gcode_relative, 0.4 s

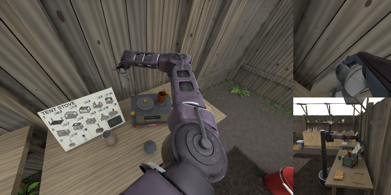R 603 -436 1051, 14 -6 -99, 91 -38 16, 48, tips 13 8 105, 20 70 105, 6 69 105, -8 34 48, -18 34 44. Base. Head -52 46. Camera 102 -67 1434, 43 -55 -72, -79 -62 0

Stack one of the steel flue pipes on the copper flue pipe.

G91 G1 X-93.9 Y-24.1 Z39.5 A0.0 B0.0 C0.0 S33.7
